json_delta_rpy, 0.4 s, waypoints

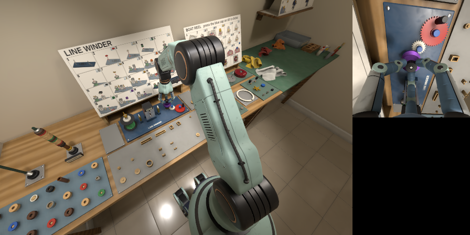R 562 -85 81, -1 0 -100, -91 41 0, 23, tips 0 -20 147, 17 10 147, -17 10 147. Base. Camera 36 171 669, 50 -32 -80, -53 -85 0

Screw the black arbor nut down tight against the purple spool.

{"arm": {"position": {"x": 0.2, "y": -0.2, "z": -1.4}, "rotation": {"roll": 0.0, "pitch": 0.0, "yaw": -0.4}, "grip": 0.04, "thumb": {"thumb_x": 0.0, "thumb_y": 9.0, "thumb_z": -4.6}, "index": {"index_x": -11.3, "index_y": -6.4, "index_z": -6.4}, "middle": {"middle_x": 10.4, "middle_y": -6.4, "middle_z": -6.4}}, "base": {"forward": -0.1, "left": 0.4, "turn_left": 0.0}}
